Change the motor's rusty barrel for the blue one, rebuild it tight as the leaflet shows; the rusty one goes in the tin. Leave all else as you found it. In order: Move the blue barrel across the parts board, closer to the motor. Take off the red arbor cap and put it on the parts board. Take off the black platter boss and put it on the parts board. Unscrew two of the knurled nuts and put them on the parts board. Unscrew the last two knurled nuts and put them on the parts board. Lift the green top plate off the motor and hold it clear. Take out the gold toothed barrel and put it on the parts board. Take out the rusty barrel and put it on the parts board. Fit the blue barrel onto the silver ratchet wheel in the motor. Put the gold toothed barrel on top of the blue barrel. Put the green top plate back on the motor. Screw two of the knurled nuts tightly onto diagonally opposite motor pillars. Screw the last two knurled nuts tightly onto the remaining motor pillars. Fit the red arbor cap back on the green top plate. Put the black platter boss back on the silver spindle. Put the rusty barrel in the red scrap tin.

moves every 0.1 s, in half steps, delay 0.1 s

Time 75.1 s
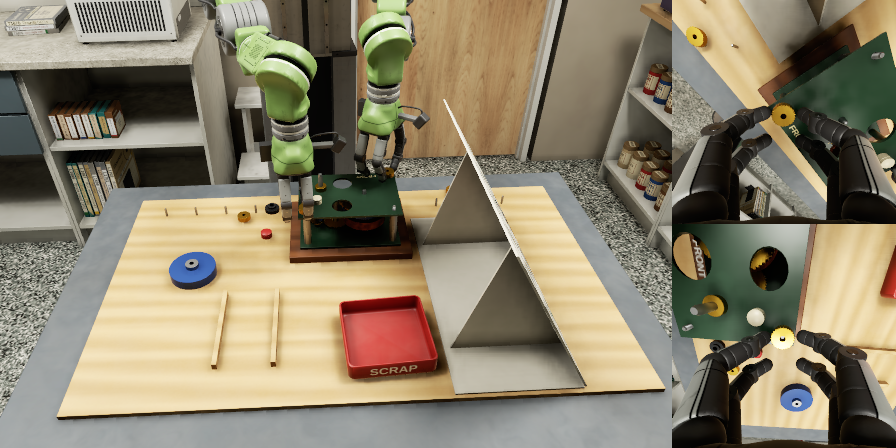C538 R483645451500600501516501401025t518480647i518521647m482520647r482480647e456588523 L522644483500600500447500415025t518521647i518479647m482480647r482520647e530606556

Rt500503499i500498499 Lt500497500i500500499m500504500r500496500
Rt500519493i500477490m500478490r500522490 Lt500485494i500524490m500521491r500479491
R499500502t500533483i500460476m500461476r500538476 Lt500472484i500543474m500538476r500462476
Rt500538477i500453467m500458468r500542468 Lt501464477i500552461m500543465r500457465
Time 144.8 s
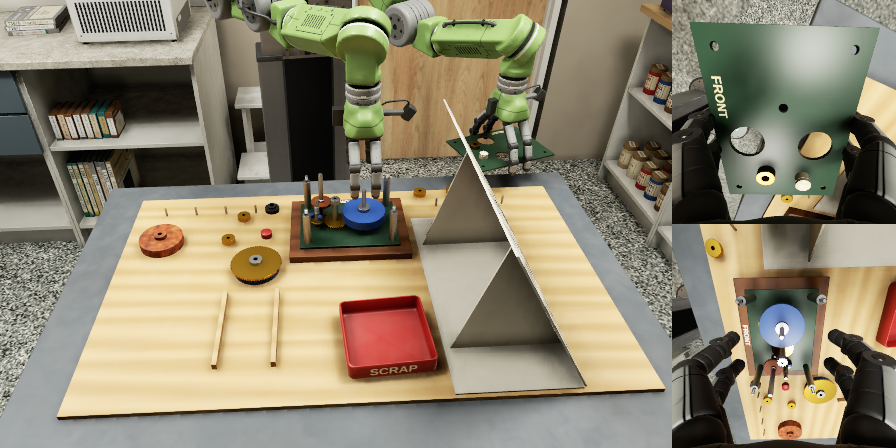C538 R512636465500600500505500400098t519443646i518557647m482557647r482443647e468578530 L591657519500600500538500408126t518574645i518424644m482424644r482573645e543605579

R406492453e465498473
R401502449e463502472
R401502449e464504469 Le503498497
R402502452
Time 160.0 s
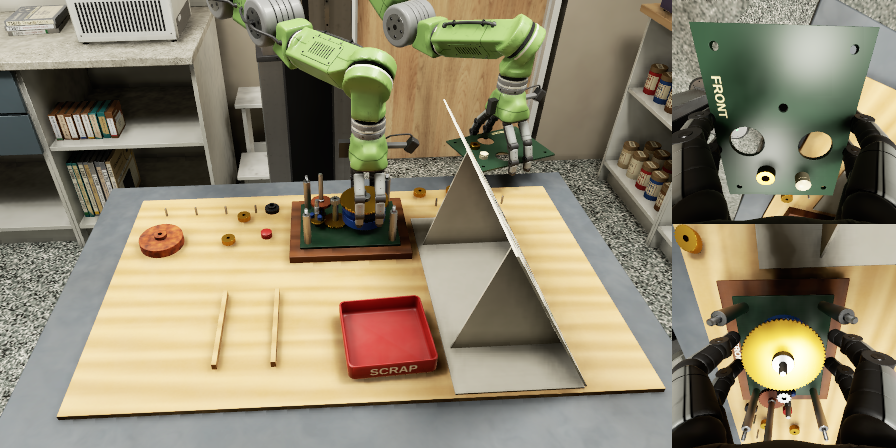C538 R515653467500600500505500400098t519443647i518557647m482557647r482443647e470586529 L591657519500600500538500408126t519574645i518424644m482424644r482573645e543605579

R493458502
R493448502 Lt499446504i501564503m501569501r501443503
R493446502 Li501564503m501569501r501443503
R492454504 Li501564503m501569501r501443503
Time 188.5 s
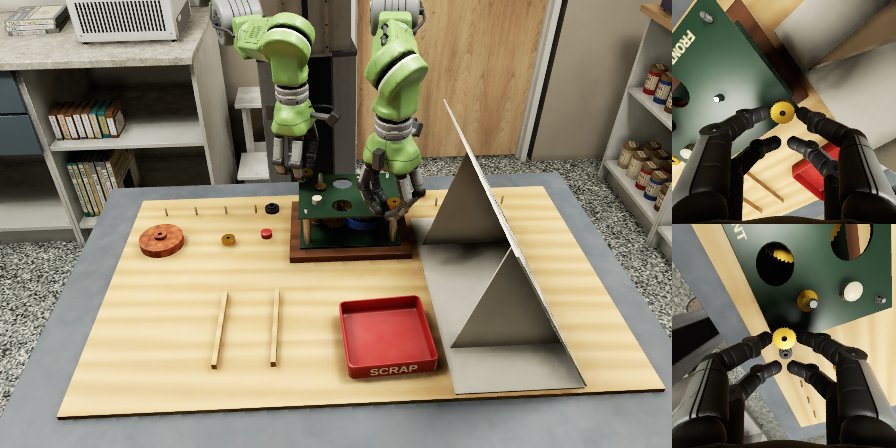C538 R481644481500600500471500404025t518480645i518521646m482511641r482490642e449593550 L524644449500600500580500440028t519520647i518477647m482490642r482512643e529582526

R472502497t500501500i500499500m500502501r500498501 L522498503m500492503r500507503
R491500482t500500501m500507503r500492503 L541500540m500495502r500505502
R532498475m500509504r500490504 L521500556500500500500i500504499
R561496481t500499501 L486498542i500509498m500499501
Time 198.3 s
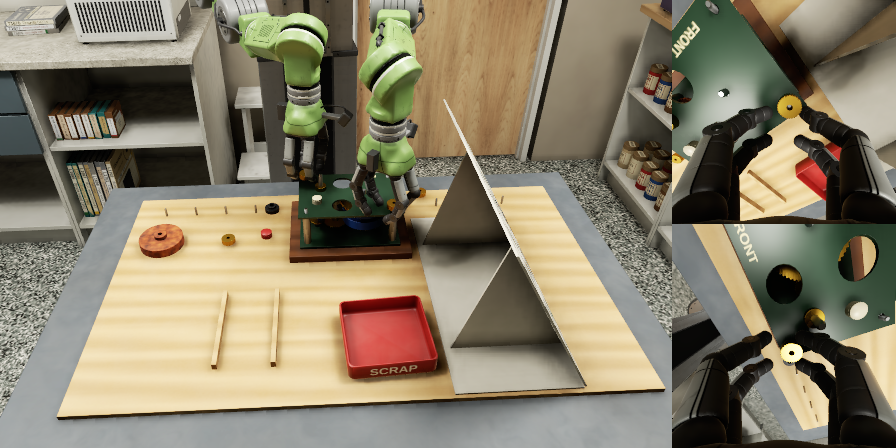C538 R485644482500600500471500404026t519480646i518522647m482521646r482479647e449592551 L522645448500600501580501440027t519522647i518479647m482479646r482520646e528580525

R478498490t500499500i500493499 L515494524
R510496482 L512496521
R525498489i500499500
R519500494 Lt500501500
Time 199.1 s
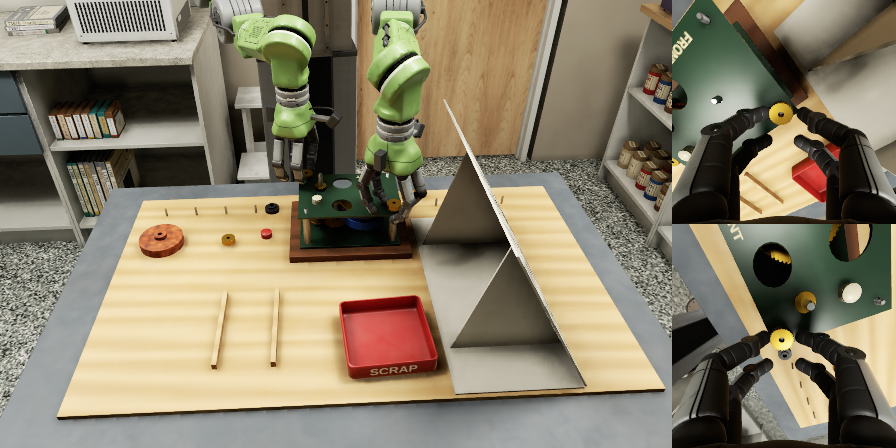C538 R482644480500600500471500404026t519478646i518521647m482521646r482479647e449592550 L525645449500600500580500440028t518521647i518477647m482479646r482520646e530581527

hold
R497498503 L500498500
R483498507 L493498483i500502499
R467498510 L491498471
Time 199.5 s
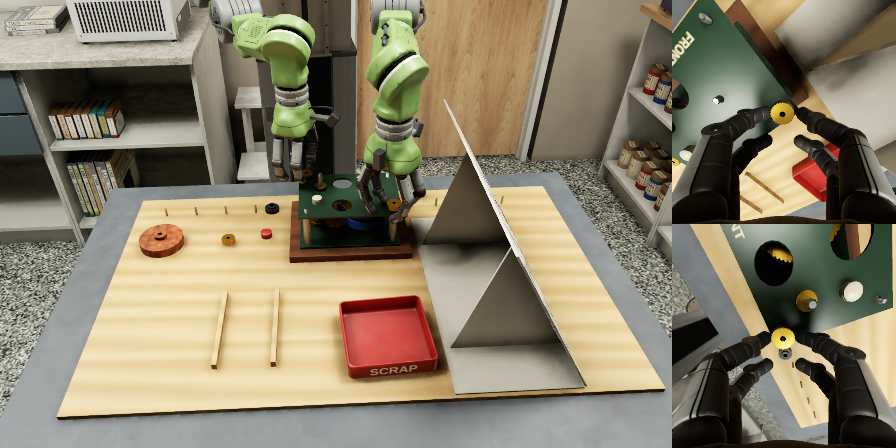C538 R481644481500600500471500404026t518479646i518521647m482521646r482479647e448592550 L525644449500600500580500440026t518521647i518478647m482479646r482520646e530581527

R470500500 L515498499i500504499
R488500485 L540498537
R527498476 L524500555
R562496479e531498460 L491500545i500509498e502514524
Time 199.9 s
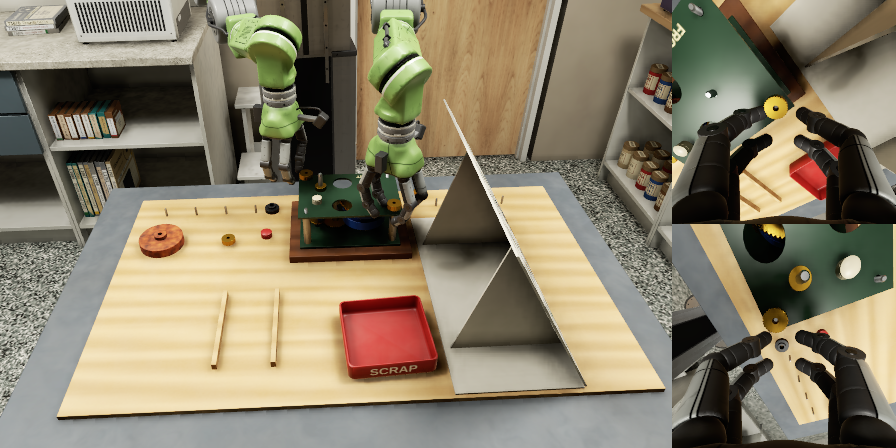C538 R476644480501600500471500404025t518479646i518521647m482521646r482479647e447592551 L526644448500600500580500440032t518521647i518473648m482479646r482520646e531581526

R564496505 L458500505i500505499
R536498529t502509498 L455502464i500500501
R484502541 L478502446
R442500533t501501500 L514500460t499493498
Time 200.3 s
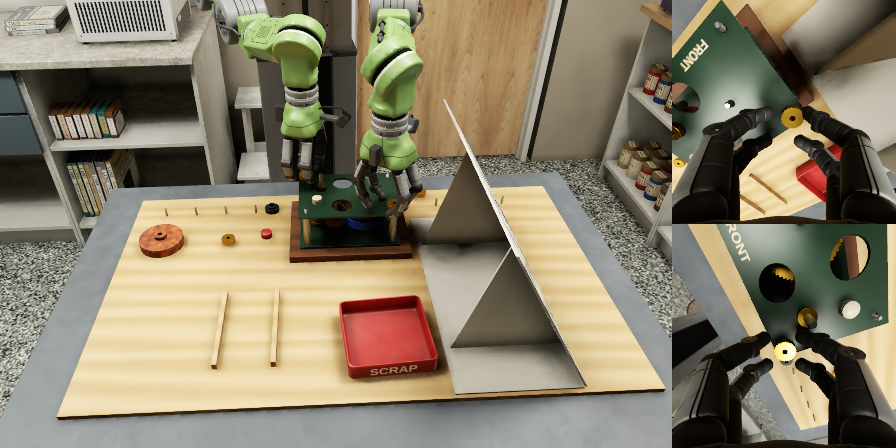C538 R487644481500600500471500404026t518479647i518521647m482521646r482479647e451592549 L522644451500600500580500440029t519526648i518481646m482479646r482520646e528581527

R438500502t500499500 L540496505t500498499i500499500
R464500475i500492498 L545494547
R517494463i500497499 L521498562t500501500
R560496472 L489500545i500508497
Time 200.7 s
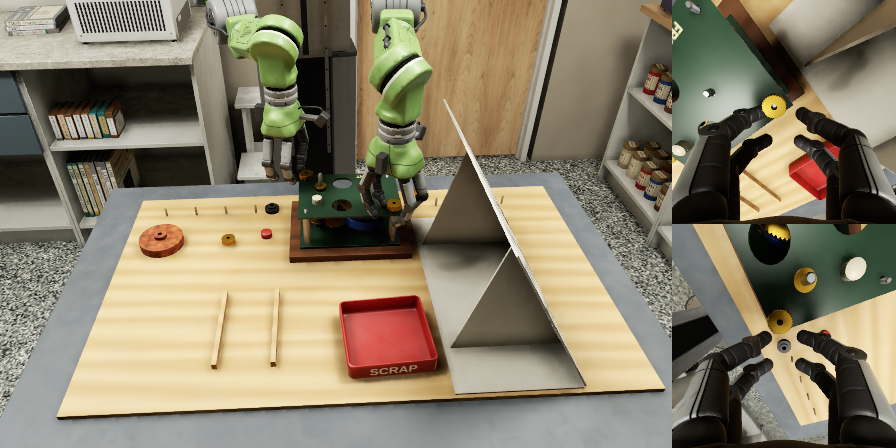C538 R476645480501600500471500404027t518479646i518522647m482521646r482479647e447593552 L526644448500600500580500440032t518520646i518472648m482479646r482520646e531581527

R564498503 L461502502i500504499
R535498529t502508498 L455502459
R482502540 L477500444i500500501
R440500532t500501500 L512498460t499494499
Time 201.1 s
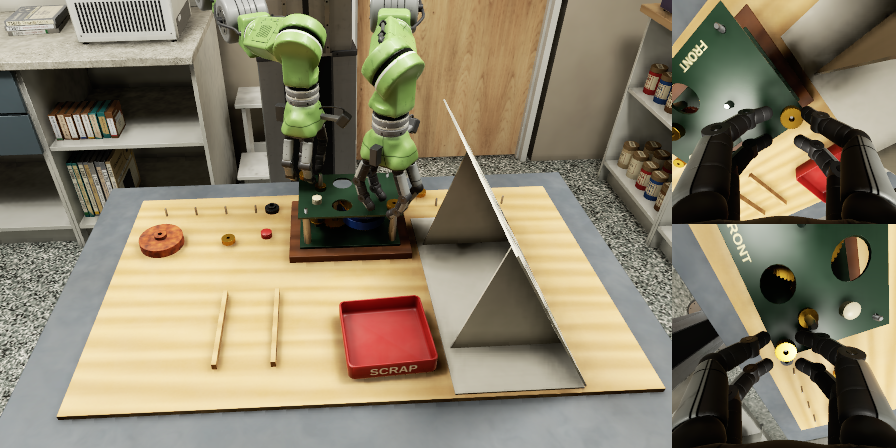C538 R487644481500600500471500404026t518478646i518520646m482521646r482479647e451591549 L523644451500600500580500440030t519526647i518480646m482479646r482520646e528580527

R438500502e480518508 L540494505t500498500e512488485
R466500476i500493499 L544494549
R517496462 L521498562i500503499
R558496471i500499500 L490500547i500508497
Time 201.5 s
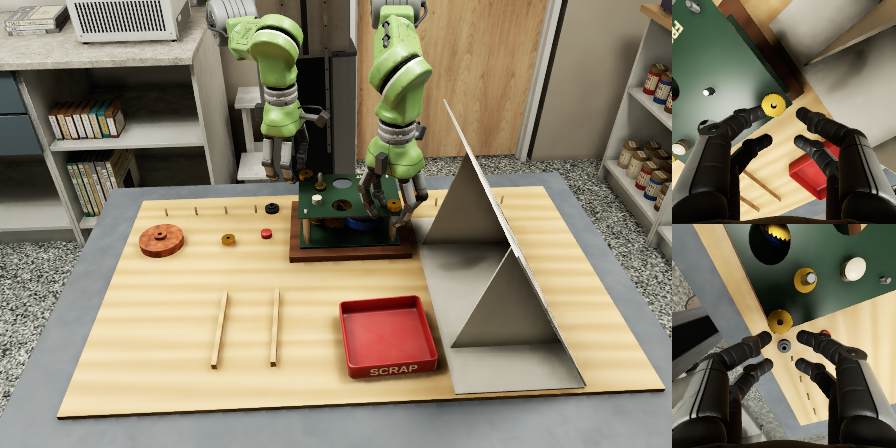C538 R476645480501600500471500404026t518479646i518521647m482521646r482479647e447594552 L526644448500600500580500440033t518521647i518472649m482479646r482520646e531578526

R564496503 L460502501
R537498527t502508499 L455504459i500501500
R482504540 L479500444
R441500530 L512500460
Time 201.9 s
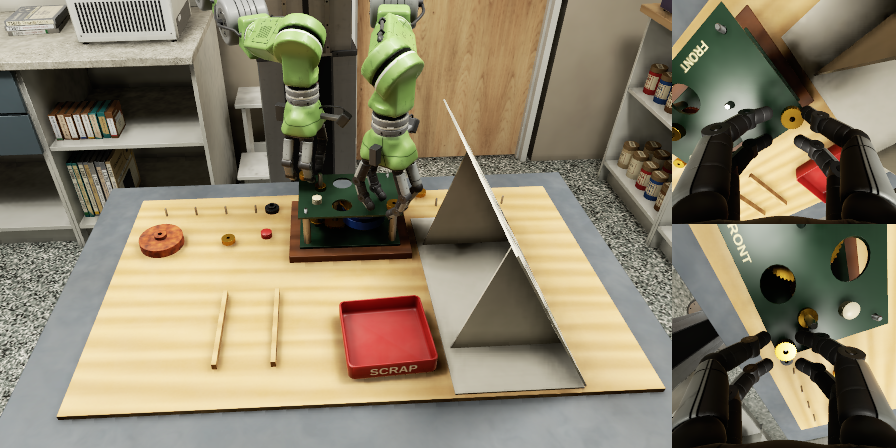C538 R487644481499600500471500404026t518479647i518521647m482521646r482479647e451592549 L522644451500600500580500440030t519526648i518480646m482479646r482520646e528578527

R437500504i500499500 L539494505
R465498478t500499500i500493499 L545494547
R519494464 L523498563i500502499
R560496472i500499500 L492500548i500508498
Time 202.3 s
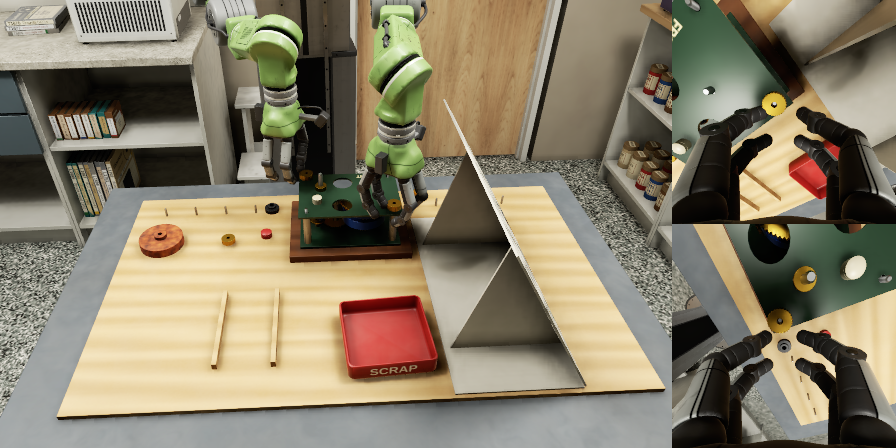C538 R476645480501600500471500404026t519480647i518522647m482521646r482479647e446593552 L526644448500600500580500440032t519521647i518472648m482479646r482520646e531578527

R565498501t500502499 L460500501i500504499
R537498527t501508498 L455504459i500501500
R482502540t500503499 L477500444
R441500530 L510498459
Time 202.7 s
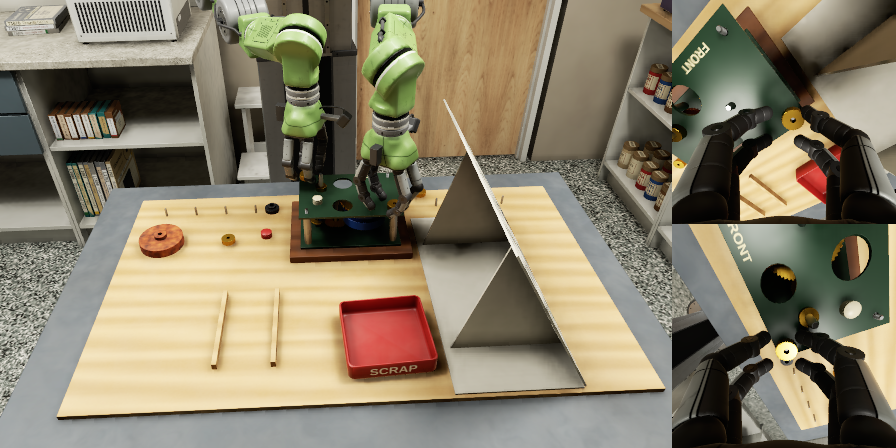C538 R487644481499600500471500404026t518479647i518520647m482521646r482479647e451592549 L523644451500600500580500440031t520526648i518480647m482479646r482520646e528578527

R434500503i500498499 L537494504
R462500476i500492498 L543494547
R517496463t500499500i500497499 L521498562
R560496474i500499500 L490500547i500507498
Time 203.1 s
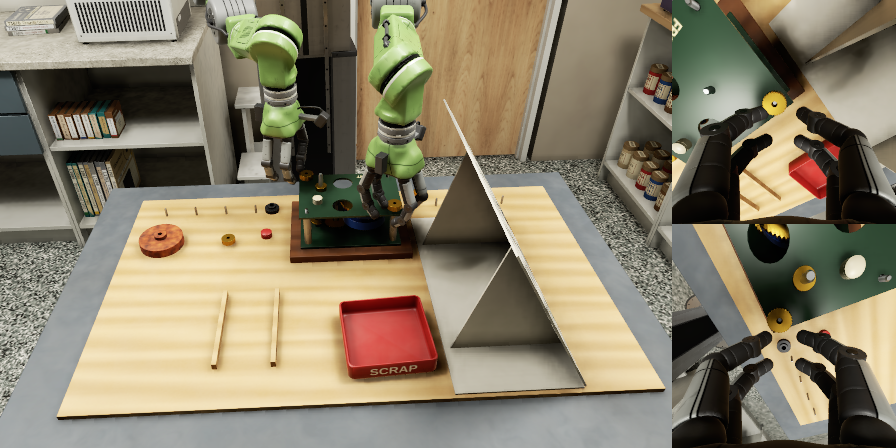C538 R477645481501600500471500404027t518480646i518522647m482521646r482479647e446593552 L525644446499600500580500440030t519521647i518475648m482479646r482520646e531578527

R564496503 L461500502i500503499
R548496527t503505499 L455502459
R489504538 L474502453
R443502531 L500500475t498491497
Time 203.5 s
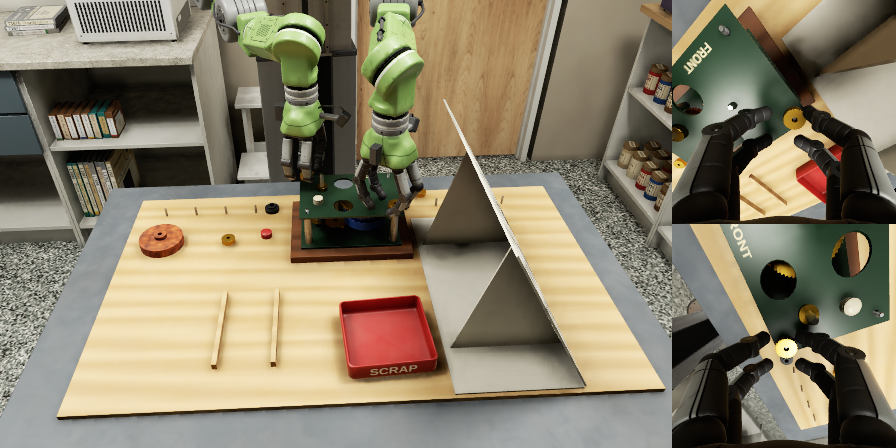C538 R487644481500600500471500404027t518478647i518521647m482521646r482479647e451591549 L523644451500600500580500440033t520528648i518479646m482479646r482520646e528578527

R441500511 L513496505t499496499
R473498493i500492498 L511492523t500499500
R507496486 L509494522t500501500
R525498489i500499499 Lt500501500
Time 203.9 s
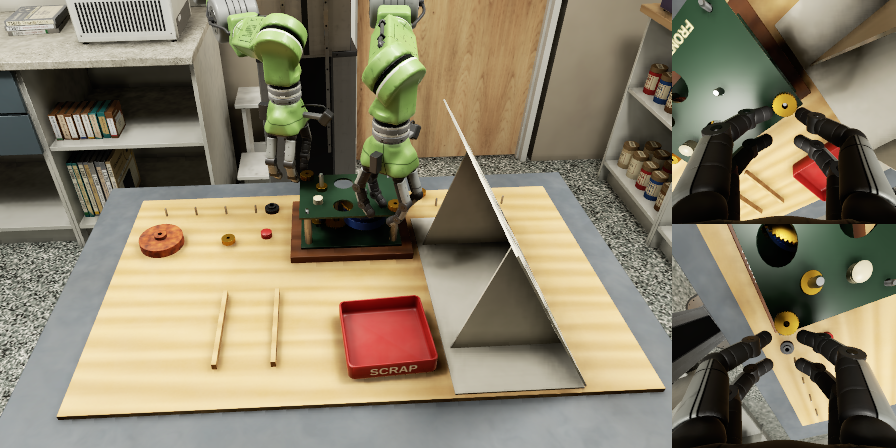C538 R478644482501600500471500404026t519479646i518521647m482521646r482479647e447592553 L523644449500600500580500440024t518520646i518479646m482479646r482520646e529578526

R521500494
Ri500501500
R499500502
hold
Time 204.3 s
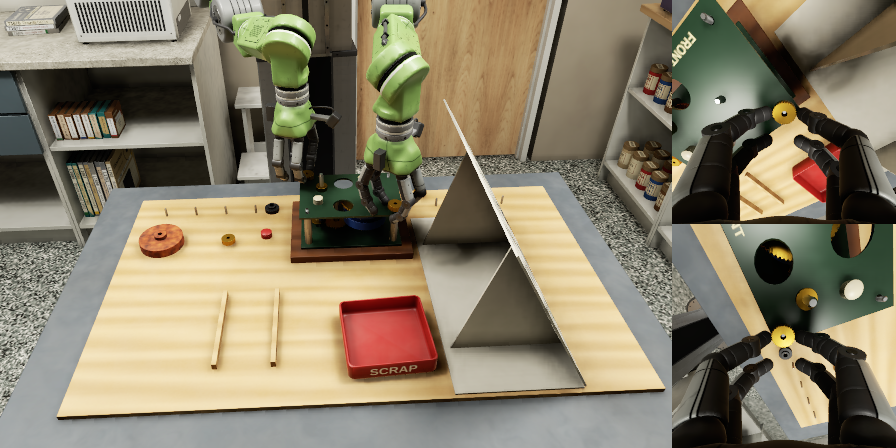C538 R482644480500600500471500404025t519479646i518520646m482521646r482479647e449591550 L525645449500600500580500440026t518521646i518479646m482479646r482520646e530578527

hold
hold
R483498507 L494500481
R470500509 L494500468
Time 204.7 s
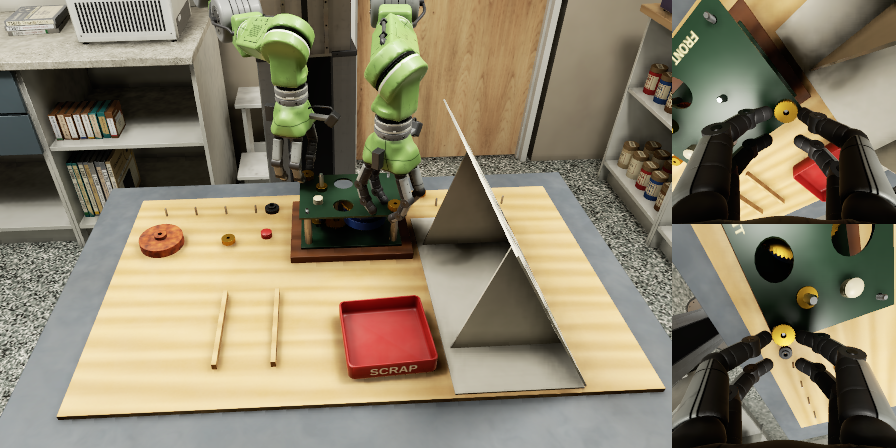C538 R481644481500600500471500404026t519479646i518521646m482521646r482479647e448591550 L524644450500600500580500440026t518522646i518479646m482479646r482520646e530578527

R471500498e492500506 L518496498e508514494
R488500485e504514482 L542498538e510524514
R527498477e506512483 L523500556e511536548
R560496478e531496458 L488498547
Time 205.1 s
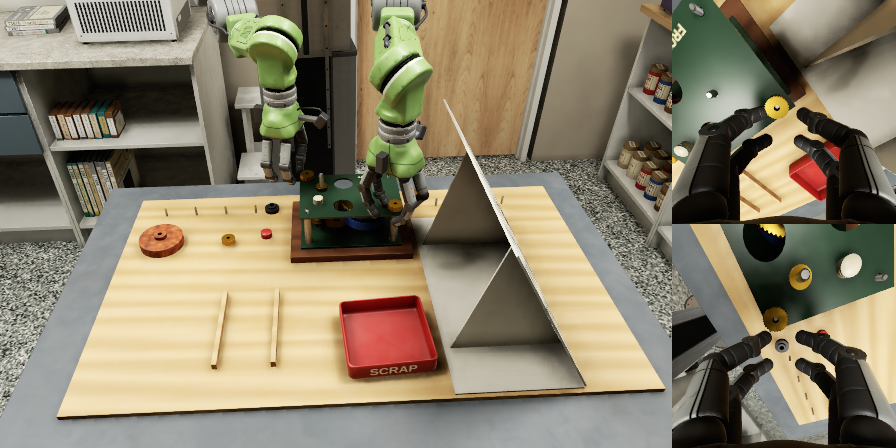C538 R476645480500600500471500404026t519479646i518521646m482521646r482479647e447593551 L527644449500600501580500440032t518521646i518473648m482479646r482520646e531579526

R564494505 L458500507i500504499
R541494529t502508498 L454500461i500501500
R486504542 L479500444t500495499
R443502531t500501500 L512498458t499491498
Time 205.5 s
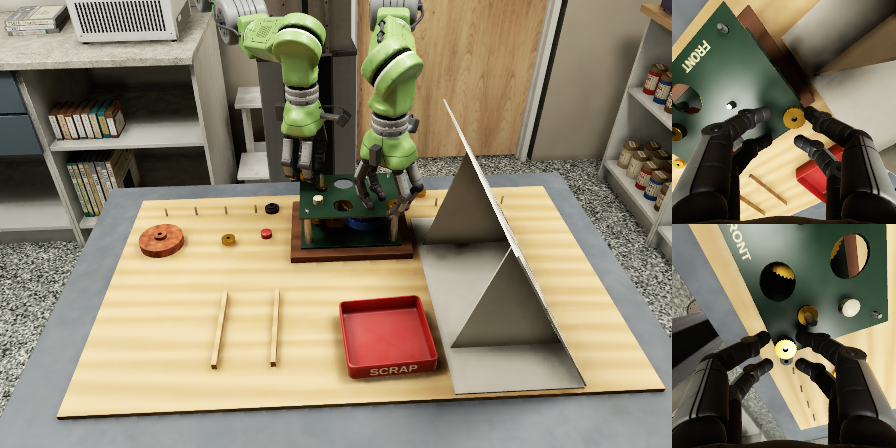C538 R487644481500600500471500404026t519479646i518521646m482521646r482479647e451592548 L522644451500600500580500440033t519528648i518479646m482479646r482520646e528580527

R434502503e480514510 L539496503e512488483
R462498476i500491499e498510474 L541494546t500499500
R515494463i500496499 L522496552
R558496471i500499500 L500500532t500501500i500507498
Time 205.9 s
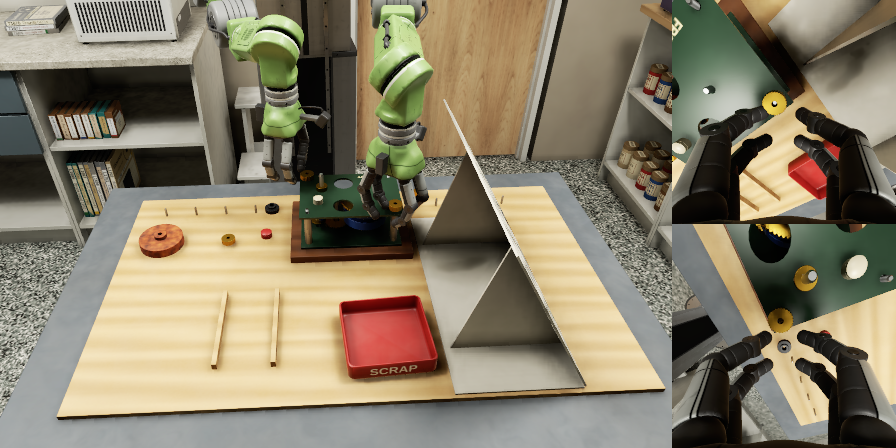C538 R477645481501600500471500404027t519480646i518523647m482521646r482479647e447595552 L525644446499600500580501440029t518520646i518475648m482479646r482520646e531578526

R554498495 L485502501t500501500
R528498512 L487506483i500501500
R494502519t501505499 L491502482
R476500515t500501500
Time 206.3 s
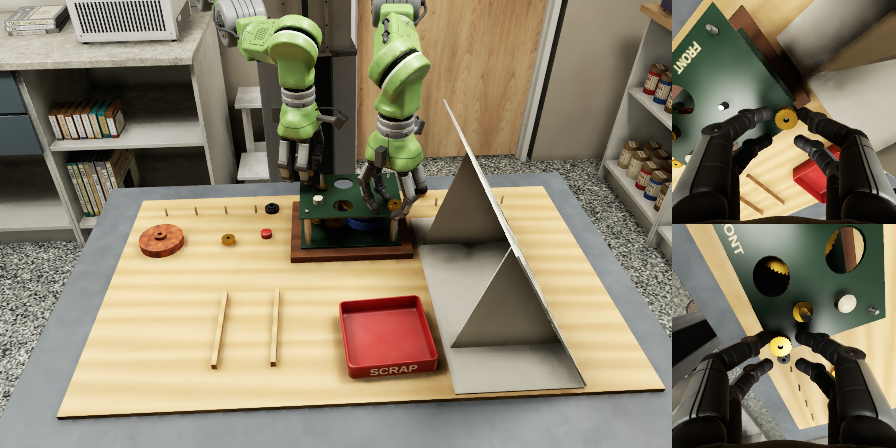C538 R485644479500600500471500404026t518479647i518520647m482521646r482479647e450593547 L525645451500600500580500440026t518521646i518479646m482479646r482520646e530578527

L494494506
R491496508t500499500
hold
hold
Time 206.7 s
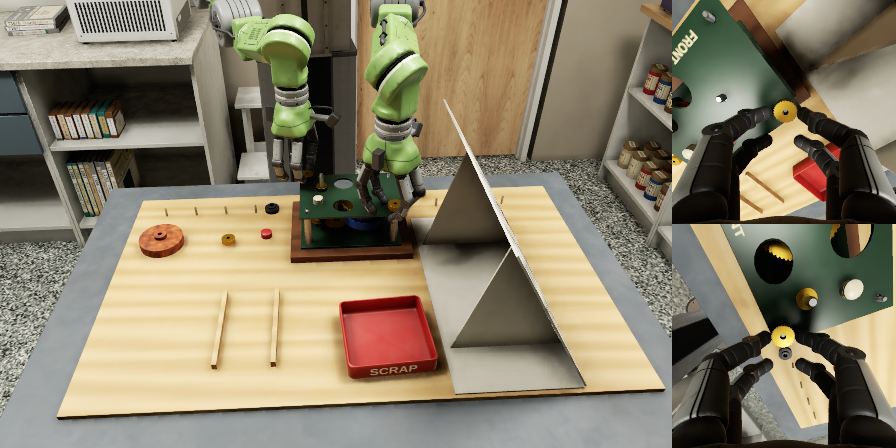C538 R481644481500600500471500404025t519479647i518521647m482521646r482479647e449594550 L524644450500600500580500440027t518522646i518479647m482479646r482520646e530578527

hold
Lt500499500
hold
hold
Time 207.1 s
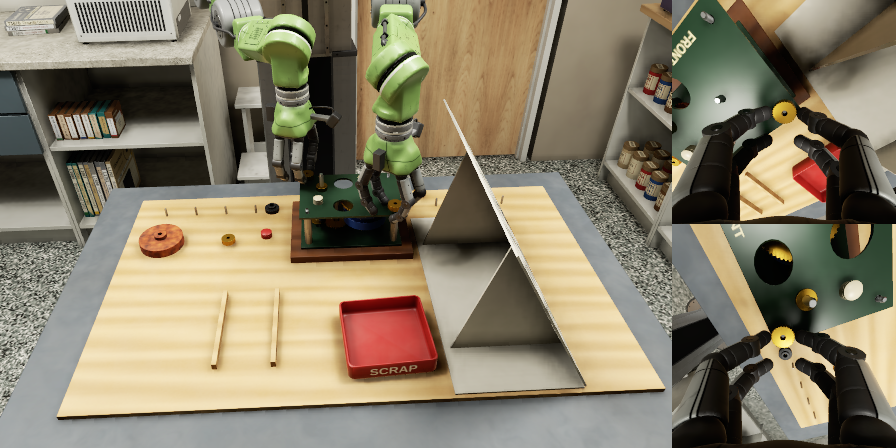C538 R482644480500600500471500404026t519479647i518521647m482521646r482479647e449594550 L525645449500600500580500440026t518521646i518479647m482479646r482520646e530578527

hold
hold
R501500503t500505500i500495500m500496501r500506500 Li500506500m500505500r500496501
L502500501
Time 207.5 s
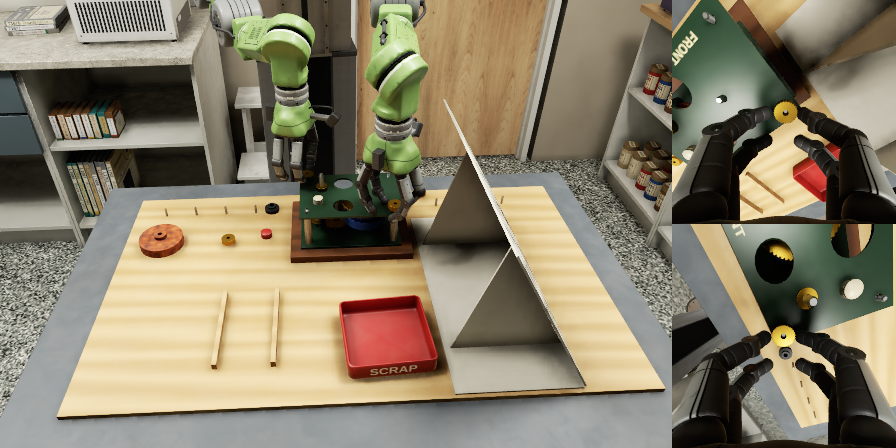C538 R482644481500600500471500404026t519479647i518521647m482521646r482479647e449594550 L524644450500600500580500440026t518521647i518479647m482479646r482520646e530578527

R501500503t500505500i500495500m500495500r500506500 Li500506500r500495500
Rt500500499i500500499m500494500r500505500 L501498503i500501499m500505500r500494499
Rt500506498i500491497m500492497r500507497 Lt500499500i500504499m500501500r500498499
R501500503500504500500t500516493i500477490m500480491r500520490 L501500503500504500500t500490496i500517493m500513494r500486494
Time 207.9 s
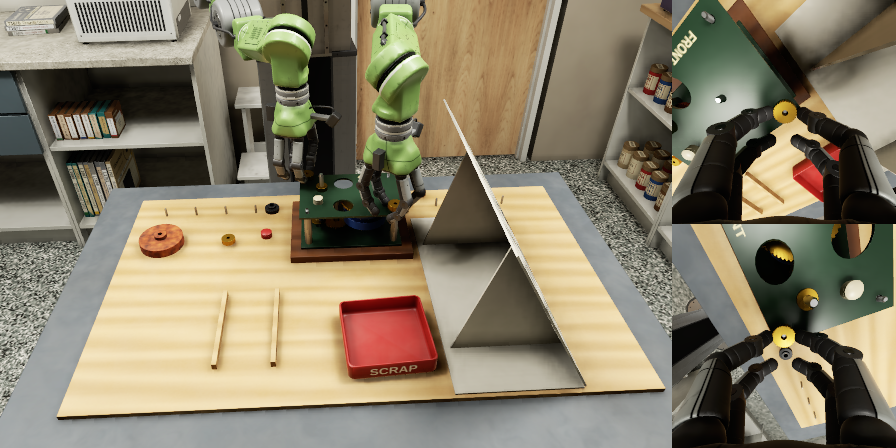C538 R482644481500600500471500404022t519481647i518520647m482516647r482485647e449594550 L524644450500600500580500440023t518521647i518482647m482484647r482515647e530578527

R502500505500526500500t500524489i500466483m500471483r500529483 L499498504500526500500t500481492i500529486m500525487r500475487
R504498508500548500500t500526487i500464480m500474484r500526484 L497498508500550500500t500476489i500537479m500531482r500469482
R505498510500562500500i500464481m500477487r500523487 L497498509500562500500i500536480m500523487r500477487
R507498511500566500500i500465481m500478487r500522487 L496498511500566500500i500537480
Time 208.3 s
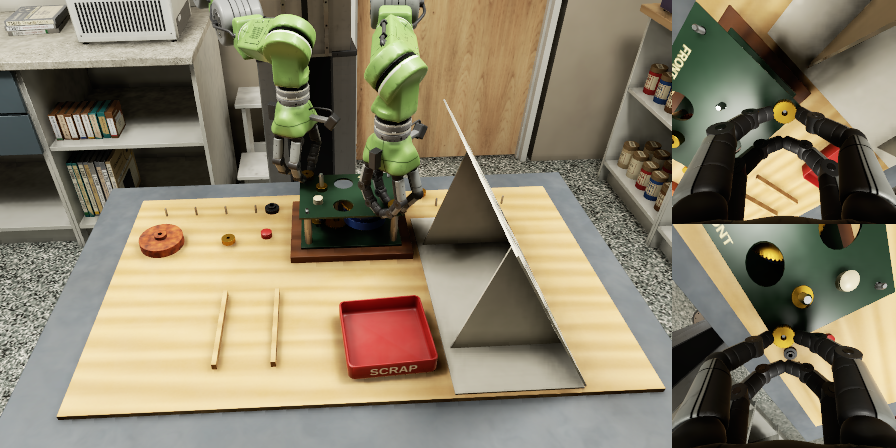C538 R482644481500600500454500411019t518483646i518517646m482506642r482495642e449593551 L524645450500600500568501427019t519518645i518483647m482494642r482505642e529579527

R508498509500566500500 L500498513500566500500r500478487
R508498509500562500500 L504496514500564500500i500536480
R506498506500556500500 L506498513498558499500
R510498501498548499500 L507498511498550499500
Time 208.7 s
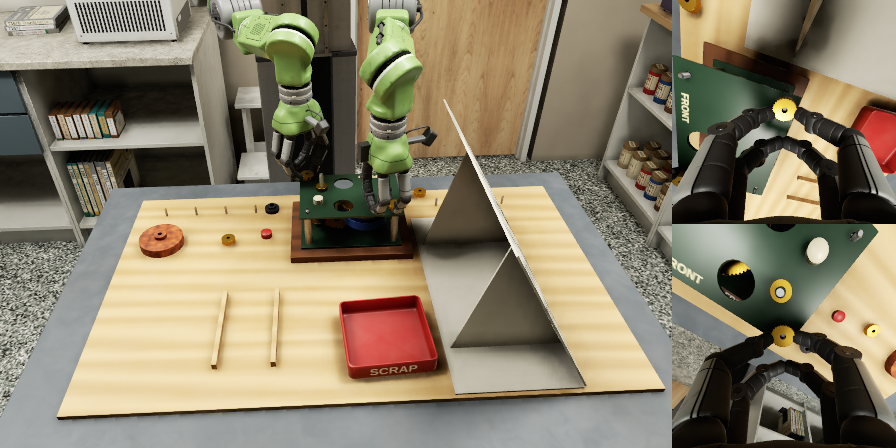C538 R483645483500600500423500437019t518482646i518517646m482506642r482496642e448590552 L522645451499600500534501406017t519517645i518484646m482494642r482504642e529582529

R507498498497530501500 L508498507500532500500
hold
R504498495500504500500i499467483 L513498500501502498500
L513498498
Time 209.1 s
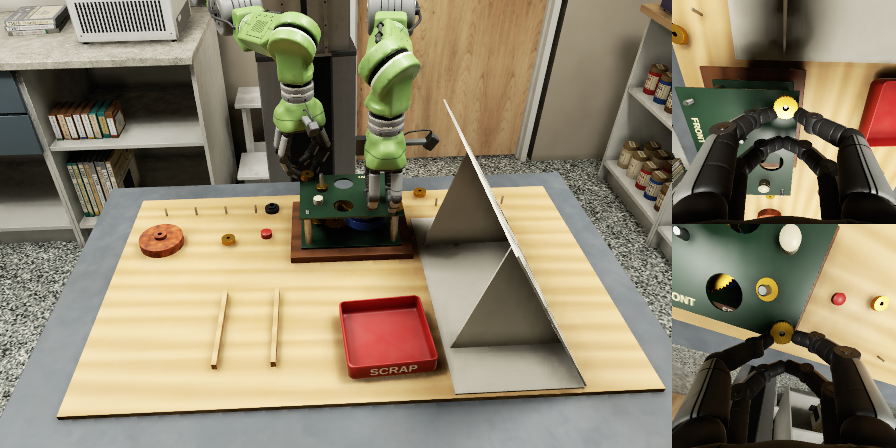C538 R484645485500600500408500460016t517483646i518515646m482506642r482496642e449589552 L521645453499600500505500400015t518517645i518486646m482494642r482504642e529584530

hold
Ri499469483
Ri499469483
Ri498469483
R504500499500500500500i498469484 L504500499500500500500
Ri498469484
